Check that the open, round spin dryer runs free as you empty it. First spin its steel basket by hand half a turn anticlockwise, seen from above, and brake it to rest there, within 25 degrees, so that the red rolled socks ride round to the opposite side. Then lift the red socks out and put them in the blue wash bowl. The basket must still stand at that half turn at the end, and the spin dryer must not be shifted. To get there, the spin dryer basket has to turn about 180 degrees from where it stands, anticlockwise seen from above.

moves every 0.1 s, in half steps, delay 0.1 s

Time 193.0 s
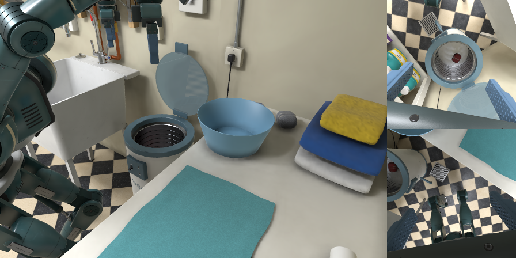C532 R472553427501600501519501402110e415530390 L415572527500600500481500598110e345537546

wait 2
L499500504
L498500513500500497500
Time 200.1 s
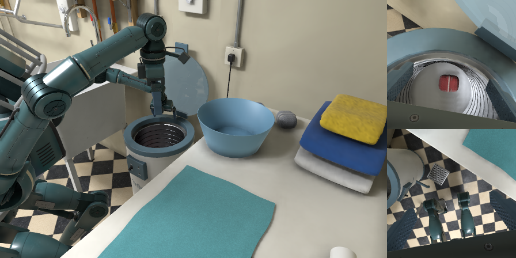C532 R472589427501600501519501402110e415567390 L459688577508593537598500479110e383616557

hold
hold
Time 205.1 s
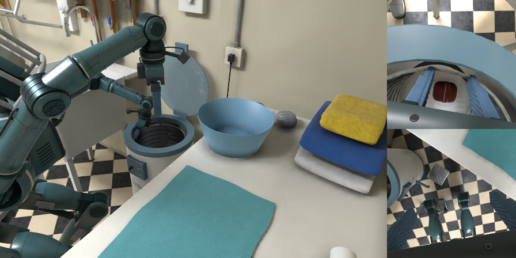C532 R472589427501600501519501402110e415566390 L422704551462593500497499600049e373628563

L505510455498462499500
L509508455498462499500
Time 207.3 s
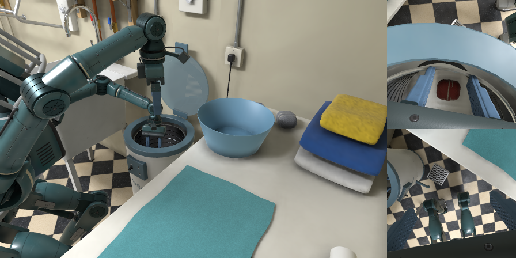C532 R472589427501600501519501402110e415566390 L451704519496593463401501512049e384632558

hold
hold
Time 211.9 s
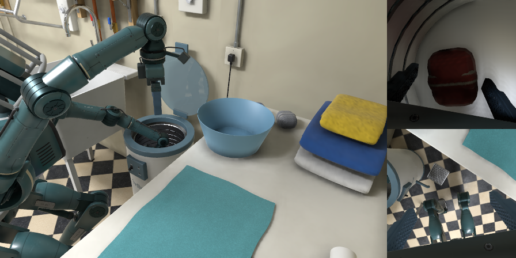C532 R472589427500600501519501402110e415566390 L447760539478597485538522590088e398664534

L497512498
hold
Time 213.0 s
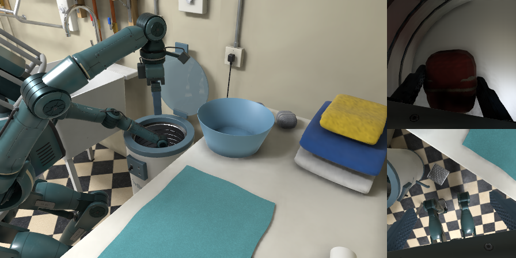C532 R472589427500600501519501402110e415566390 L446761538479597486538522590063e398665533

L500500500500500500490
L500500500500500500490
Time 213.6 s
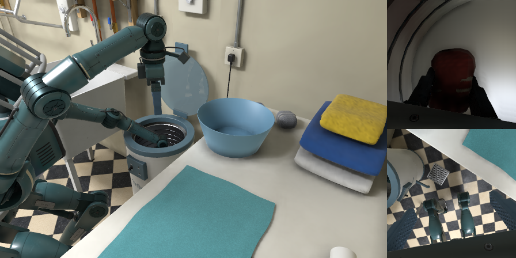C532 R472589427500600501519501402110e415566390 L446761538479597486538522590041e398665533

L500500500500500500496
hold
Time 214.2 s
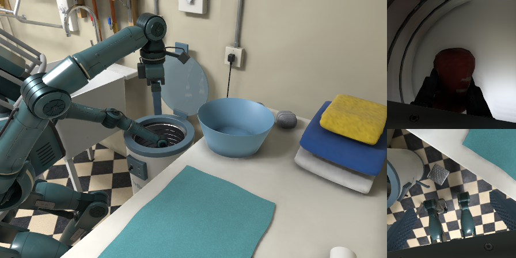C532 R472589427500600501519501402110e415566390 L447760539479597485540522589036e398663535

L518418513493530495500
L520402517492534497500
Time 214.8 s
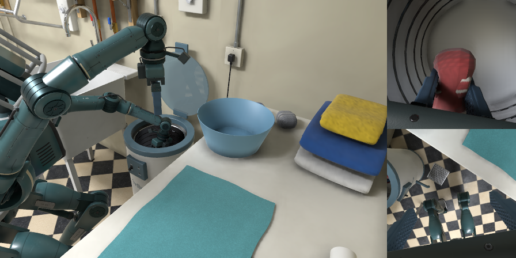C532 R472589427500600501519501402110e415567390 L452730544479597485570526566035e395645548

L512398518492534497500
L511402515492532497500
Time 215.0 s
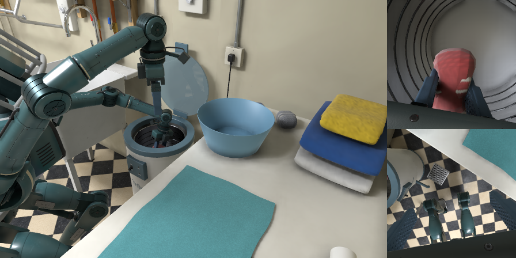C532 R472589427500600501519501402110e415567390 L453718545479597486579526556035e394640550

L504438508497520498500
L502480501498506499500
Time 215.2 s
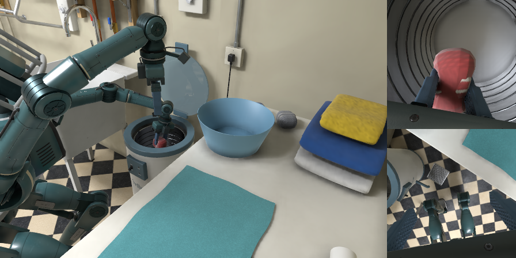C532 R472589427500600501519501402110e415567390 L455708547479597485585525546035e394636551

R500500500
hold
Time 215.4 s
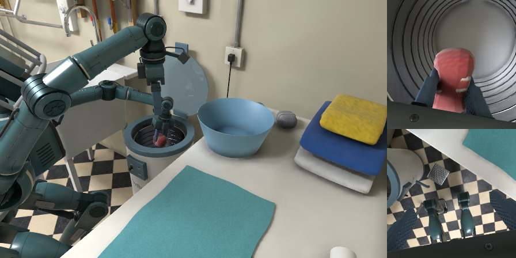C532 R472589427500600501519501402110e415567390 L454707547479597485586525545035e394636551

hold
L500468503498510499500
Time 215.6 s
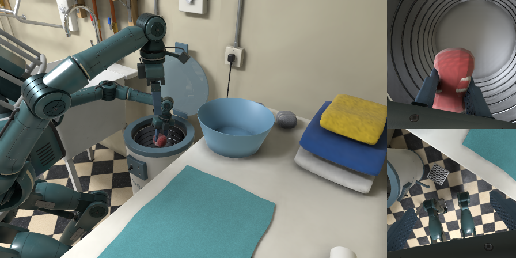C532 R472589427500600501519501402110e415567390 L455707547479597485586526545035e394637551

L502434504497520498500
L502410504495526497500
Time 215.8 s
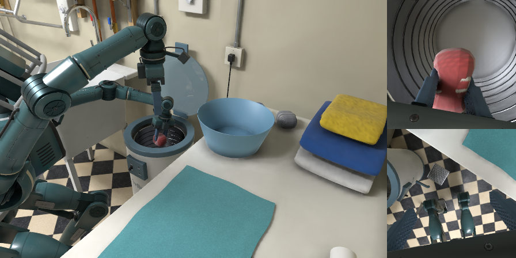C532 R472589427500600501519501402110e415567390 L455702547479597485588525540035e393634552

L502402501492532497500
L500402500492532497500
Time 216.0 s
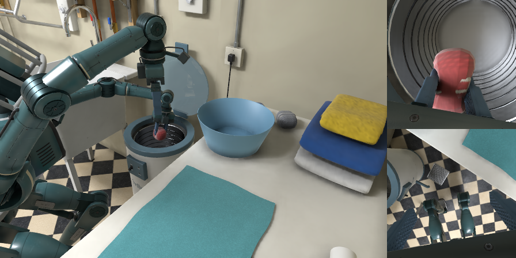C532 R472589427500600501519501402110e415567390 L455692547479597486592525530035e392630552

L500410500493528495500e496458502
L500434500495520497500
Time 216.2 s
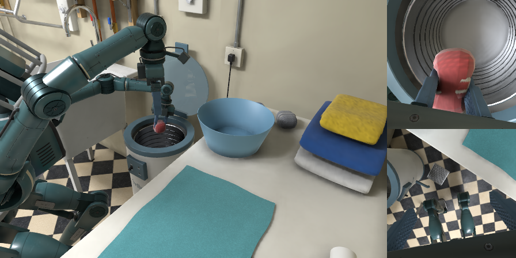C532 R472589427500600501519501402110e415567390 L455681547479597486596524517035e392625553

L500458500497512500500
L500480500497506500500
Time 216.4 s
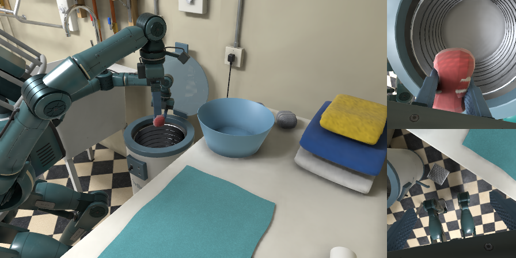C532 R472589427500600501519501402110e415567390 L455675547479597485597523510035e392623552

hold
hold
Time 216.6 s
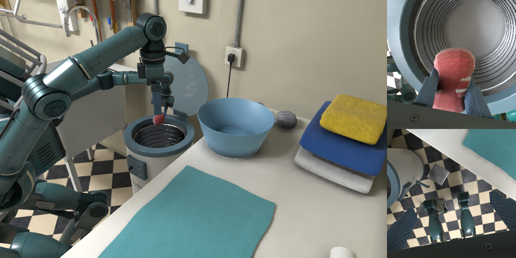C532 R472589427500600501519501402110e415567390 L455673547479597485597523508035e392623553

hold
L500500500
R500494500e500490500 L500494500e500492500
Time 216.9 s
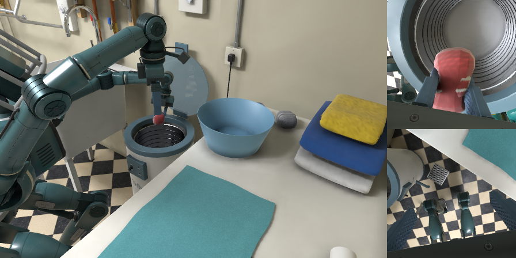C532 R472589427500600501519501402110e415567390 L455673547479597485597523509035e392623553

R500480500e500478500 L500482500e500480500
R500468500e500466500 L500468500e500468500
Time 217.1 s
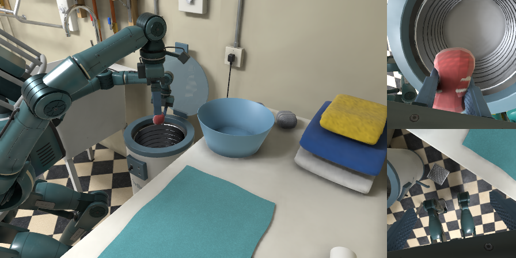C532 R472588427500600501519501402110e415565390 L455672547479597485597523509035e392621553

R500458500e502462501 L500458500e500460500
R500448500e504464508 L500448500e500456500
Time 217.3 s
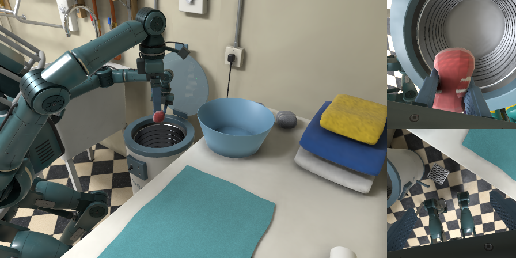C532 R472584427500600501519501402110e415561390 L455668547479597485597523509035e392616553

R500450500e504464508 L500448500e500456500
R500458500e500462503 L500456500e500458500
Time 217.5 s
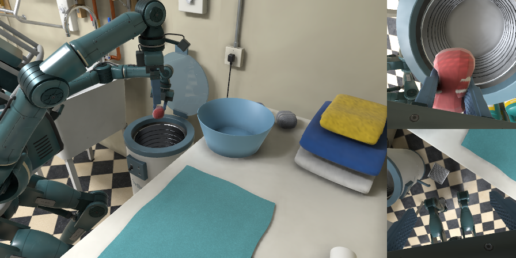C532 R472578427501600501519501402110e416557391 L455662547479597485597523509035e392611552

R500464500e498460499 L500466500e500462500
R500464500e498460499 L500466500e500462500
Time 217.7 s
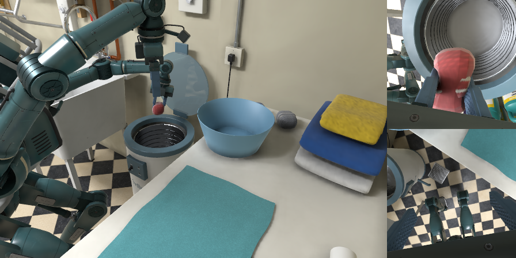C532 R472573427500600501519501402110e416552391 L455657547479597485597523509035e392607552

R500462500e500462500 L500462500e500462500
R500460500e502462501 L500460500e500462500
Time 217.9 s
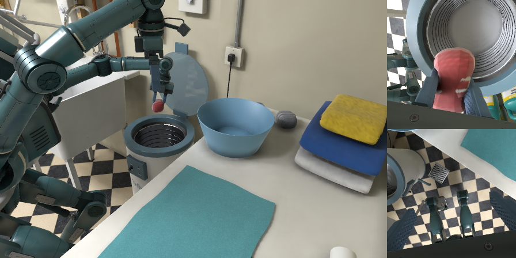C532 R472569427500600501519501402110e416548391 L455653547479597485597523509035e392602552

R500462500e501460498 L500462500e500462500
R500462500e500460497 L500464500e500462500
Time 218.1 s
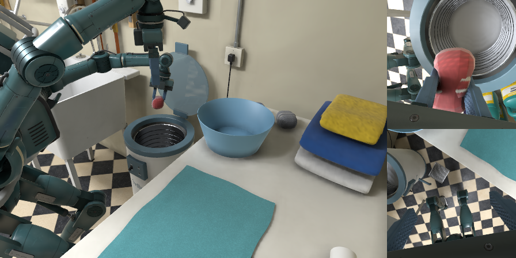C532 R472565427500600501519501402110e416544391 L455649547479597485597523509035e392598552

R500460500e500460500 L500462500e500462500
R500460500e500460500 L500460500e500460500
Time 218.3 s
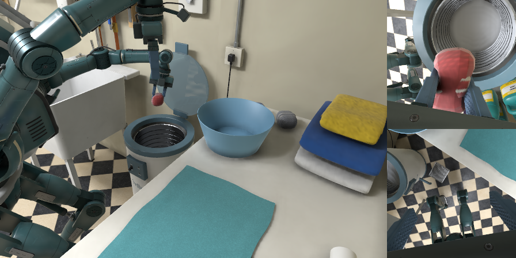C532 R472560427500600501519501402110e416539391 L455645547479597485597523509035e392594552

R500466500e498458496 L500464500e500460500
R500476500e495456489 L500474500e500466500
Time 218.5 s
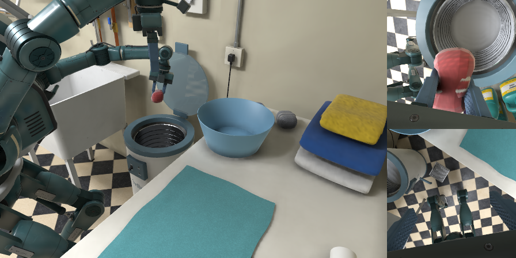C532 R472556427500600501519501402110e416535391 L455640547479597485597523509035e392589552

R500488500e497472493 L500488500
hold
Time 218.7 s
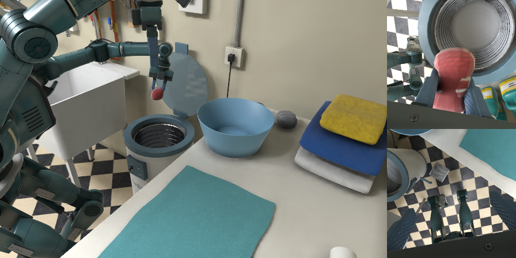C532 R472554427501600501519501402110e415531390 L455638547479597485597523509035e392587553

hold
R500498500
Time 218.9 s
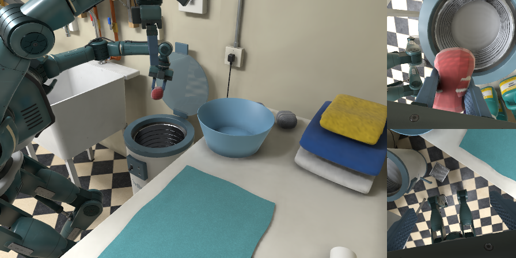C532 R472554427500600501519501402110e415531390 L455638547479597485597523509035e392587553

hold
hold
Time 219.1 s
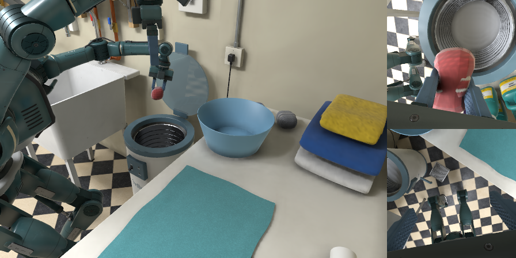C532 R472554427501600501519501402110e415531390 L455638547479597485597523509035e392587553

L505488496502504497500
L510474490505512493500
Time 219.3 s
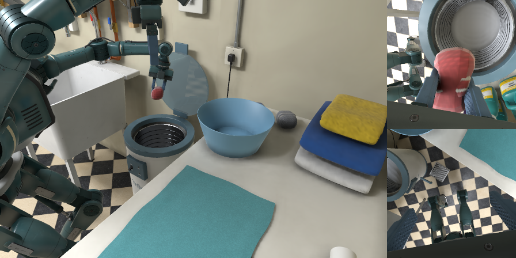C532 R472554427500600501519501402110e415531390 L455638547479597485597523508035e392587553

L519460479508520489500
L527450472510524485500
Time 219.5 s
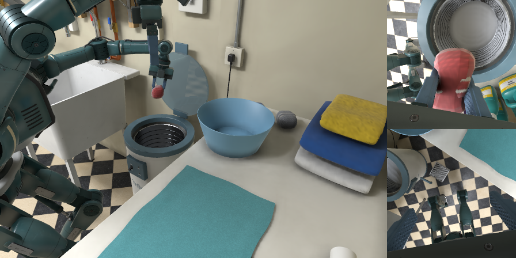C532 R472554427500600501519501402110e415531390 L456634546481598489598519503035e392585552

L529442469510528482500
L530440467510528482500
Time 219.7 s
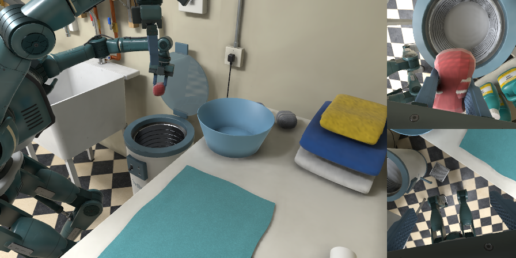C532 R472554427500600501519501402110e415531390 L459628543487599494599513494035e393582551

L530438467513528482500
L530438467513530482500
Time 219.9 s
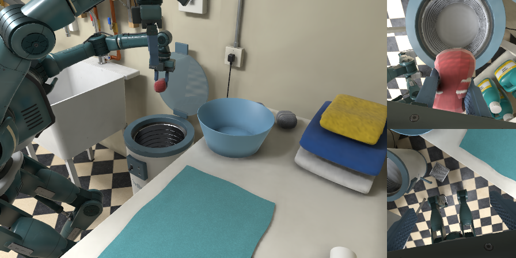C532 R472554427500600501519501402110e415531390 L463621539493600500598506484035e394579550

L531442466510530482500e508470486
L532446464510528482500e509468484
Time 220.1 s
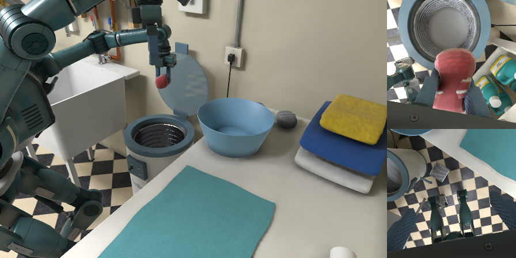C532 R472554427500600501519501402110e415531390 L466614535501600505596501472035e395576548

L534448462511528481500
L535454461511528481500
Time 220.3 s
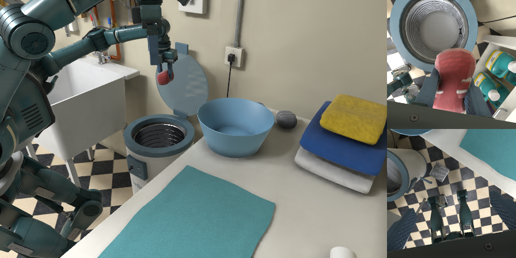C532 R472554427500600501519501402110e415531390 L470609531508599508592495462035e396573546

L538462456510528482500
L540470453511528484500
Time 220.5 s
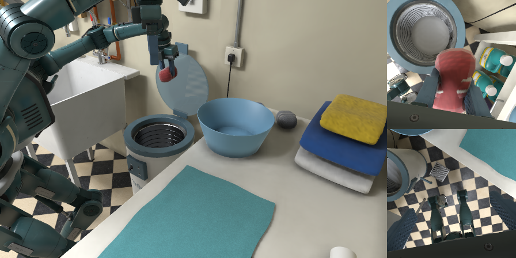C532 R472554427500600501519501402110e415531390 L474604527517598511587491452035e398571544

L543480449511530481500
L545486446511530481500
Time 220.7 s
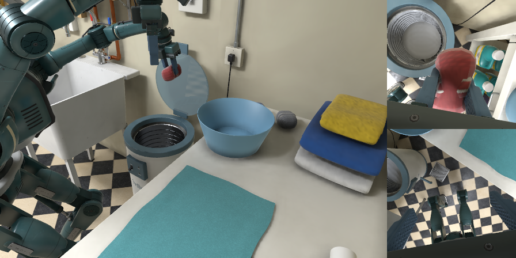C532 R472554427500600501519501402110e415531390 L478601521524596513581488442035e400570542

L547492443510528482500
L548496438510528482500e522494472
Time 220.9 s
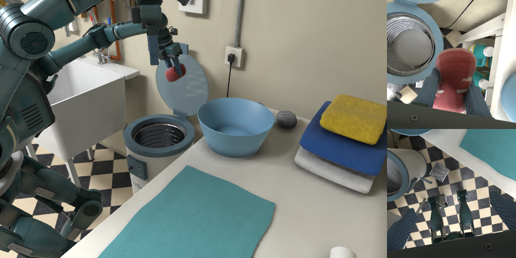C532 R472554427501600501519501402110e415531390 L483599515533593514572485433035e403570539

L547498440511528481500e518492474
L547498440511530481500
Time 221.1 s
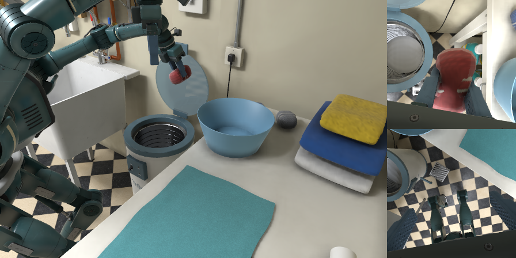C532 R472554427500600501519501402110e415531390 L489599508540590514563483425035e405569536

L548498438510530482500
L549500437510528482500
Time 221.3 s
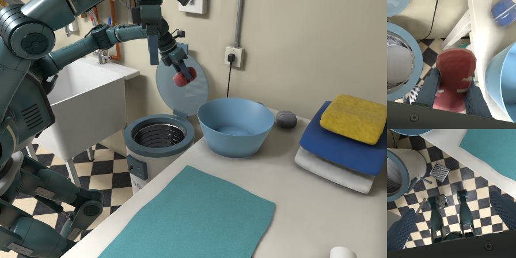C532 R472554427501600501519501402110e415531390 L494599502548587512553482417035e407569532

L548500438511528481500
L546498437511528481500
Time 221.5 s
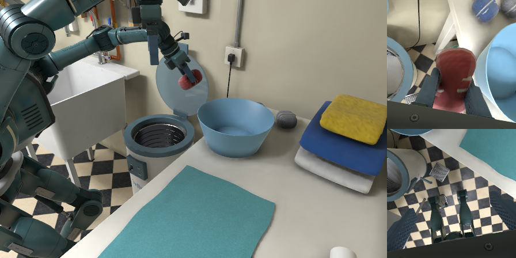C532 R472554427500600501519501402110e415531390 L500599494555583510543483411035e410570529

L546496437511528481500
L547498436511530481500
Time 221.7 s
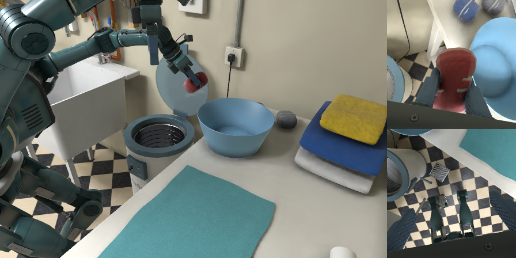C532 R472554427501600501519501402110e415531390 L505599488562578508532484407035e412571525

L546498437511530481500
L546498437510530482500
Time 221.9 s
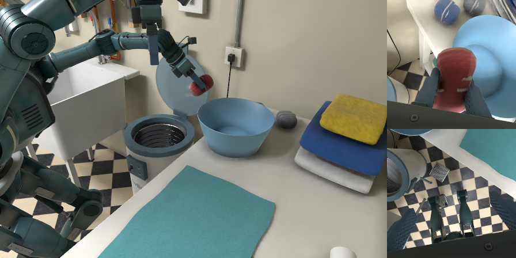C532 R472554427501600501519501402110e415531390 L510598481568573503520486403035e415573521

L546498434510528482500e519506459
L546496434511528481500
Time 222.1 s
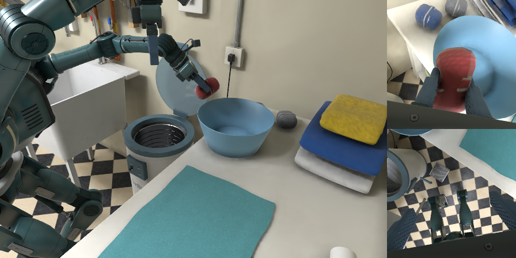C532 R472554427501600501519501402110e415531390 L516598474573569498508489401035e417574516

L542496439511528481500
L539498444510526482500
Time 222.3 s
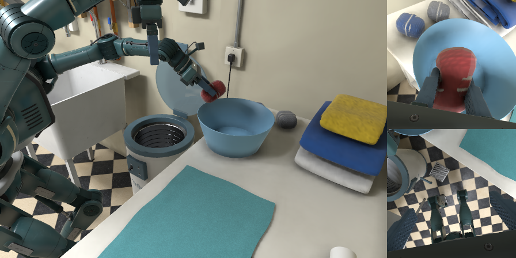C532 R472554427501600501519501402110e415531390 L521598466577563493496494400035e419575512

L531498456509520487500
L522498469506514492500
